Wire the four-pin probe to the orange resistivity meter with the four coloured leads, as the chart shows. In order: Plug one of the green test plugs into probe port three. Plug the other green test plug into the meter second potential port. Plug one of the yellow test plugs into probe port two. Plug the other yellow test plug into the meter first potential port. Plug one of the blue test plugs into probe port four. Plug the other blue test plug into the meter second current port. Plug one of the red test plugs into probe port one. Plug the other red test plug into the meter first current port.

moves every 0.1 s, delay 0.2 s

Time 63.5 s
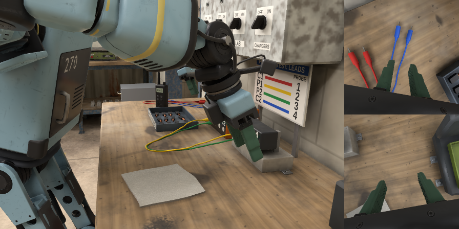C517 R541563378541591509521500402060e456493334 L532580591535590473452492413028e439509611

L506498495502503499500e507495498
L505500496502502499500e506496498
L505497497502502499500e506495498
L504499498502502500500e506495498
L503500499502501500500
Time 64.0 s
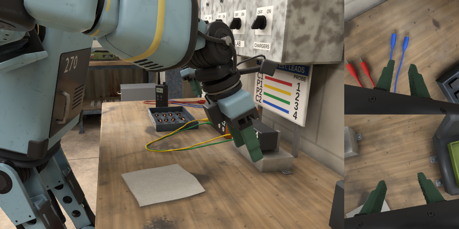C517 R541563378541591509521500402060e456493334 L536580588535590475447497415028e443507610

L502499499
hold
hold
L505505496
L509512492500500499500
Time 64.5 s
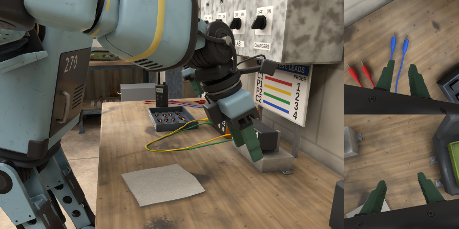C517 R541563378541591509521500402060e456493334 L537580587535591477446499416028e445506609

L514519487
L517523485
L517523485501500500500
L514521488
L510516492
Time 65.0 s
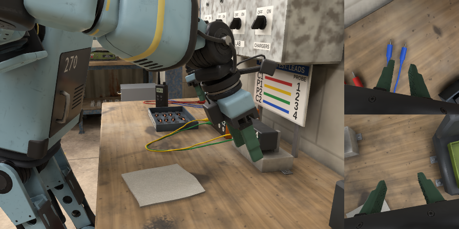C517 R541563378541591509521500402060e456493334 L542587582536590477446500416028e452508606

L506511495
L504505498
L501502499
hold
L500500500500500500472
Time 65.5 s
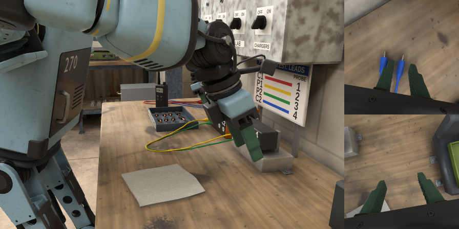C517 R541563378541591509521500402060e456493334 L547595578536591477446500416028e459511602

hold
L500500500
hold
hold
hold
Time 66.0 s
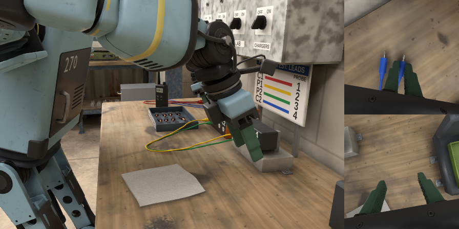C517 R541563378541591509521500402060e456493334 L547595578536591477446500416011e459512602

L498496494500500499500
L496491486499501497500e495492504
L492487471499502496500
L487485459500502496500
L482480454
L480475454501499501500
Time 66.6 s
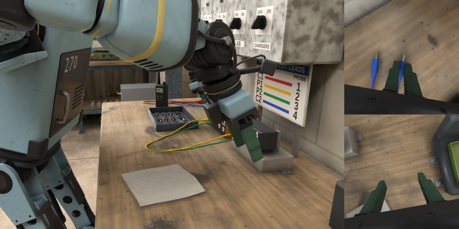C517 R541563378541591509521500402060e456493334 L546592572539589476445502417010e457509603

L481473455502499504500
L482474454502499505500e512486493
L486476452503499505500
L490478449504500505500
L494482447505501505500
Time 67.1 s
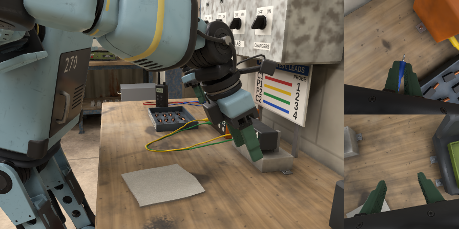C517 R541563378541591509521500402060e456493334 L536579547537591479445503417010e458504603

L497483447505502504500e537486469
L499485446504502503500e537486465
L500488445502501504500e536488461
L502490445501500504500
L503491445499500503500
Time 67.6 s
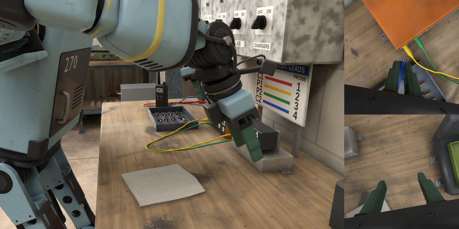C517 R541563378541591509521500402060e456493334 L533569519529595486443505418010e476497589

L504493444498499503500
L505496444496499503500e523499456
L506497444495498503500
L507497445494496503500
L507499445494494503500
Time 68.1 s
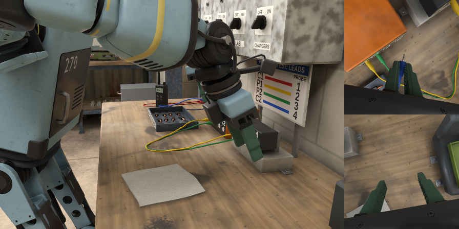C517 R541563378541591509521500402060e456493334 L534565489523596484444500417010e491495566

L509499445493491502500e512505456
L510499446493487501500
L511499447492484500500
L512501447491480499500
L513503448490476497500e500506455
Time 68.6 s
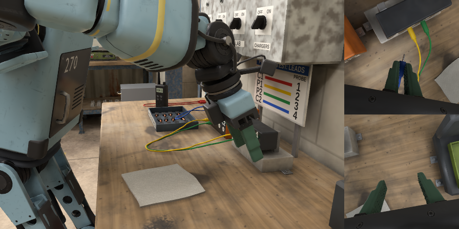C517 R541563378541591509521500402060e456493334 L539564459521595476457487411010e499497543

L513505453489471495500e498503456
L513508461490467493500
L514522472491470493500
L516532482493477493500
L514531492496487496500
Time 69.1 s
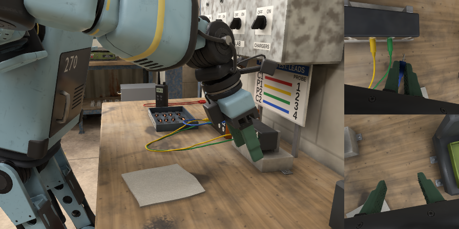C517 R541563378541591509521500402060e456493334 L545567434537589474501472404010e499501519

L510522499
L506511502
hold
L500501501501500499500
hold
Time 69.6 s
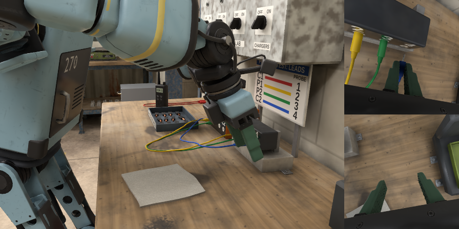C517 R541563378541591509521500402060e456493334 L551579429547585478520465408010e497511509

hold
L504499502500499500500
L509499504
L510500504500499500500
L509500503
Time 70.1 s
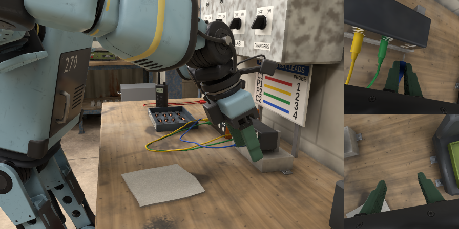C517 R541563378541591509521500402060e456493334 L552579429548585479520466408010e497511509

L507499502
L507499502
L509499503500499499500
L511499504500499498500e500497497
L512499504
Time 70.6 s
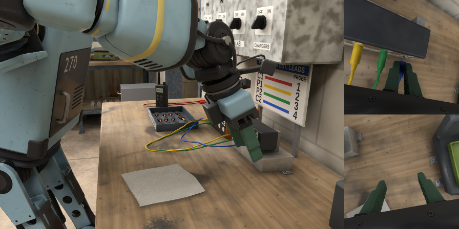C517 R540563378541591509521500402060e456493334 L555579430548585479521466408010e496512509

L513499504
L513499504
hold
hold
hold
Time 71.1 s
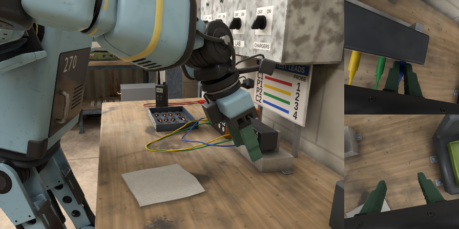C517 R540563378541591509521500402060e456493334 L558579431548585479521466408010e496512508

hold
L505499502500499499500
L501499501500500500511
L500499500
hold
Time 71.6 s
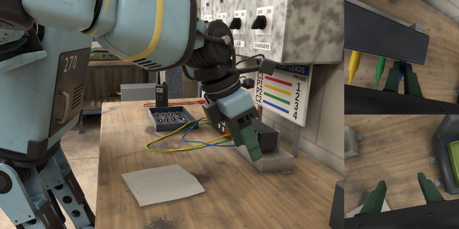C517 R540563378541591509521500402060e456493334 L558579431547586479521466408010e496512508

hold
L500499500
L498493502
L496484506500500500504
L491471514500499500500
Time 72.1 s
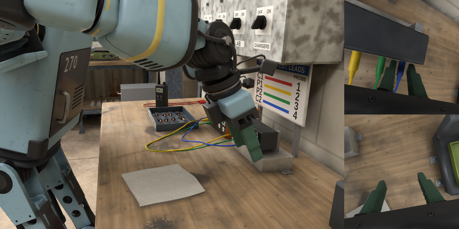C517 R541563378541591509521500402060e456493334 L557579431547585479521466408021e496511508

L485466524501498501500e507470532
L480475539502496502500e506471541
L476490551503495502500e504479547
L475498557503494503500e501485550
L476500557503493503500e498488548
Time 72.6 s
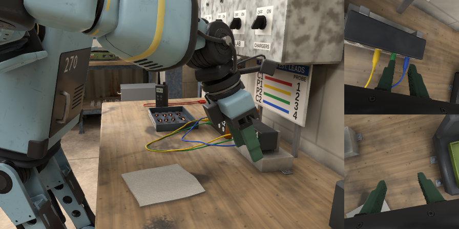C517 R541563378541591509521500402060e456493334 L551566441548586481524467409025e499500522

L478501558504492503500e495490546
L479503559504491503500e493493546
L482505560503491503500e490495545
L485507561503490503500e488497544
L489507561502489503500e485498544
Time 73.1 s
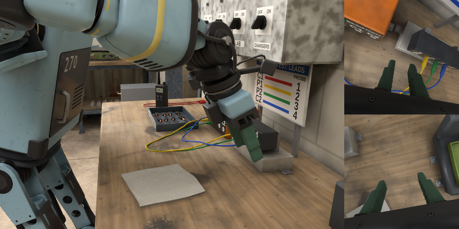C517 R541563378541591509521500402060e456493334 L539565471546589492537473411025e497494547

L489510562502489503500e483501543
L491508561502490503500e480501542
L491509561502489503500e477503541
L495511560502488503500e477505537
L499515559502488503500e478506531
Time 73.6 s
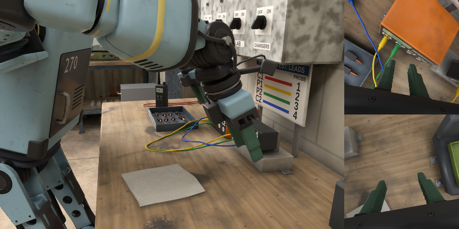C517 R541563378541591509521500402060e456493334 L533569504542591504554478418025e489493571

L509520555502488503500e483509523
L519523551502487503500e489511514
L525527545501487503500e497514505
L528526537501488502500e503513498
L522520526501491501500e505510496
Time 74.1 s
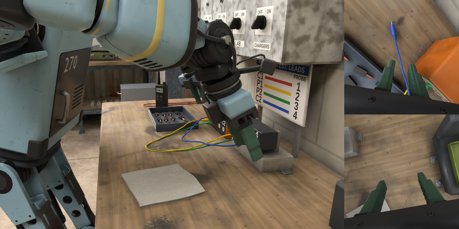C517 R540563378541591509521500402060e456493334 L535578534535592515572484432025e478497586

L514511516500494500500
L506505508500497500500
hold
hold
hold
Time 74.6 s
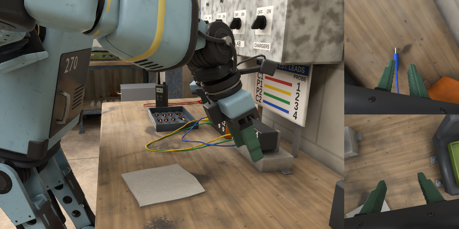C517 R541563378541591509521500402060e456493334 L545587547530593520581486444025e480502585

hold
L499508503502500503500
L497515506504500505500
L498518505504500504500
L501515502
L501509501
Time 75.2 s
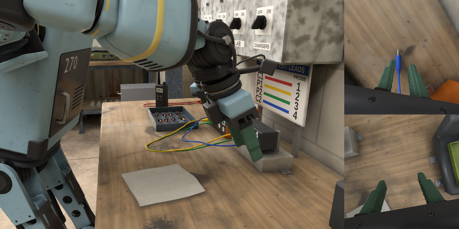C517 R541563378541591509521500402060e456493334 L544591548526594523582491443025e481503584

hold
hold
L500500500500500500474
hold
hold
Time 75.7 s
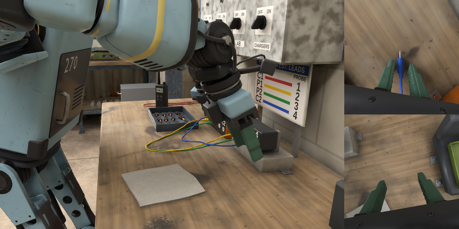C517 R541563378541591509521500402060e456493334 L544595549525594525582493443025e482506582

hold
hold
hold
L497493497499501500500
L493484492499503500500
L485475481499506500500e496484504
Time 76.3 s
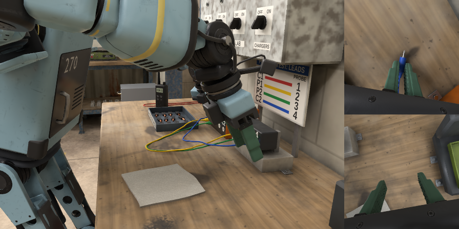C517 R541563378541591509521500402060e456493334 L544594549525594525582493443011e482506582

L478469469499510499500e496480503
L476466460499513499500e499481499
L477468454500514500500e504483493
L483472448501516501500e513485481
L490476443502518501500e519486471
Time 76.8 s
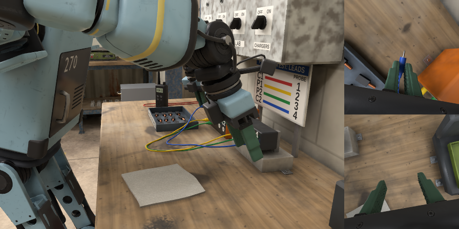C517 R541563378541591509521500402060e456493334 L535579534530594518571491430011e480498584

L496485440503519501500e524490461
L500493438504520499500e525494454
L504506439505521498500e524502450
L507518442505521497500e521510449
L510532454504517496500
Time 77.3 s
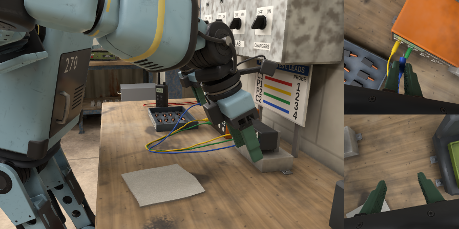C517 R541563378541591509521500402060e456493334 L531571503536593512543496410011e490492568

L512540469503513496500
L512535485501507498500
L509524496
L505512502
hold
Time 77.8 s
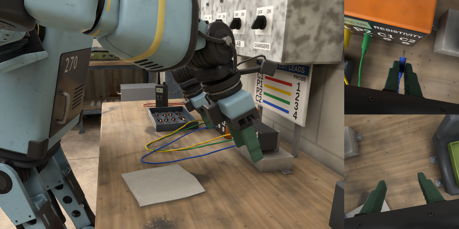C517 R541563378541591509521500402060e456493334 L537587485542590509521500402011e498502547

hold
hold
L504501501
L508501502500499500500e500498497
L509500502
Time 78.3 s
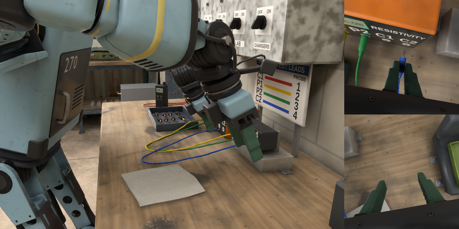C517 R541563378541591509521500402060e456493334 L537589485542590509521500402011e498504547

L508499501
L507501502
L509500503
L510500504501499499500
L511500504501499498500
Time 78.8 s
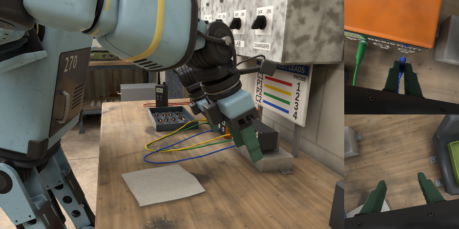C517 R540563378541591509521500402060e456493334 L541589486542590509521499402011e498503546

L513500505
L515500506
hold
hold
L510501504
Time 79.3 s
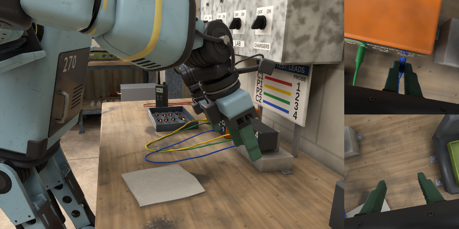C517 R540563378541591509521500402060e456493334 L543589486541591509521500402011e498504546

hold
L509501504
L505500502500500499500
L501500500500500500511
L500500500
